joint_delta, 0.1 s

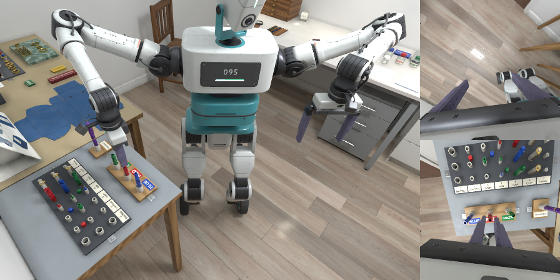R joints -2 115 -6 129 -75 68 -85, 318 -380 127, 1 0 -100, -86 -50 -1, 24. L joints -17 120 35 126 121 -85 48, 327 295 242, 0 0 -100, 0 -100 0, 128. Torso joints 341. Base. Camera 919 -120 831, -70 6 -71, 4 100 4

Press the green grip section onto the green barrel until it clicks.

R529511516466547542461500 L499501500500500500500500 B500500500
